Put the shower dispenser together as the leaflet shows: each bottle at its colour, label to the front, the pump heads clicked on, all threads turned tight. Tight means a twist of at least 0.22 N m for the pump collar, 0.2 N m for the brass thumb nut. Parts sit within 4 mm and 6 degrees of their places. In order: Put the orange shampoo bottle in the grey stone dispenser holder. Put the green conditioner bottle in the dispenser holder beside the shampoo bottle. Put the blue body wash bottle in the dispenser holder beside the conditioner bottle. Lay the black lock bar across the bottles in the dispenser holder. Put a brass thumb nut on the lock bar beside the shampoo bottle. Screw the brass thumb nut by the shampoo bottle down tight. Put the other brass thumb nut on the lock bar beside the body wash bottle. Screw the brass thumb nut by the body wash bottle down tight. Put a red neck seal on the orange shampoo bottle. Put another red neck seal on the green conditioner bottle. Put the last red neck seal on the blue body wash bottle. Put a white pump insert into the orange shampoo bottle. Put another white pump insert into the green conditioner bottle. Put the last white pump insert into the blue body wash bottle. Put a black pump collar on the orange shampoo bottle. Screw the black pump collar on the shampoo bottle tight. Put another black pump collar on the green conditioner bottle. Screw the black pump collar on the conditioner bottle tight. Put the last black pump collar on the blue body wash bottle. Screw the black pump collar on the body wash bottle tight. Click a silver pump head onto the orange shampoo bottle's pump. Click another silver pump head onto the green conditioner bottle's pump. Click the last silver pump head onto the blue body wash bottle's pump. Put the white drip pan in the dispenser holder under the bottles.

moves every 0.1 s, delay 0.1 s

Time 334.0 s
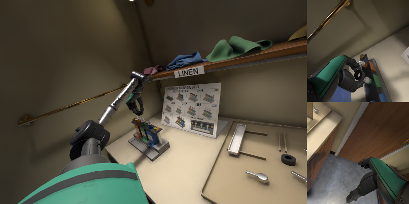C516 R592586208500600500592500540096t515488623i521606624m504606625r487607622l472604602e554583127 L457558420501600498582498443026t515473624i523432625m506431625r490457556l478458551e435541339 E567509

L475506530501489501500
L485504518501494501500
L493502508
hold
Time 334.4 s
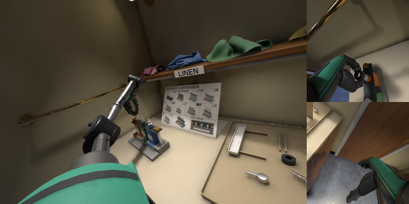C516 R592587208500600500592500540096t515488623i521606624m504606625r487607622l472604602e554583127 L450559428501600498588499452026t515473624i523432625m506431625r490457556l478458551e442541342 E567509

hold
hold
L502501500
L503502499
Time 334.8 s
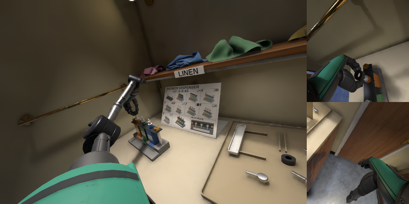C516 R592587208500600500592500540096t515488623i521606624m504606625r487607622l472604602e554583127 L450560428500600499588499452026t515473624i523432625m506431625r490457556l478458551e442541342 E567509

L504502498
L502503498
L501505499
L500506500
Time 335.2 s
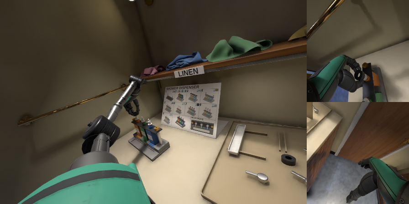C516 R592587208500600500592500540096t515488623i521606624m504606625r487607622l472604602e554583127 L451561427500600499588499452026t515473624i523432625m506431625r490457556l478458551e441541342 E567509

L500506500
L500506500
L500506500
L500505500
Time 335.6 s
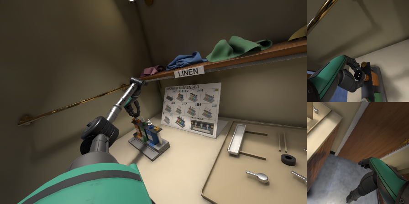C516 R592587208500600500592500540096t515488623i521606624m504606625r487607622l472604602e554583127 L451564427500600499588499452026t515473624i523432625m506431625r490457556l478458551e440541341 E567509

L500505500
L500506500
L500506500
L500506499
